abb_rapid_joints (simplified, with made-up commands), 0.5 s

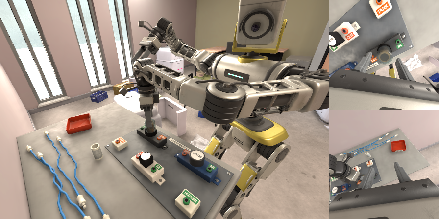R joints 150 79 -111 126 -90 75 40, 425 -290 309, 75 12 -64, 16 -99 0, 56. L joints 91 -6 -80 67 87 -99 50, 451 -91 106, 0 0 -100, -38 -92 0, 68. Torso joints 365. Base. Camera 593 416 426, -34 -81 -47, -91 40 -4
T_ROB_R: MoveAbsJ [149.5,78.9,-110.9,126.1,-90.0,74.7,40.2], v10, fine, tool0;
T_ROB_R: g_MoveTo 55.6;
T_ROB_L: MoveAbsJ [91.1,-5.6,-79.8,66.7,87.0,-99.5,49.8], v10, fine, tool0;
T_ROB_L: g_MoveTo 67.6;
Set_torso [364.6];
Set_base [0.0,0.0,0.0];

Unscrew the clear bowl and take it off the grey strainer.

T_ROB_L: MoveAbsJ [87.3,-5.1,-81.9,67.8,84.2,-96.4,49.9], v80, fine, tool0;
Set_base [-0.2,0.0,0.0];
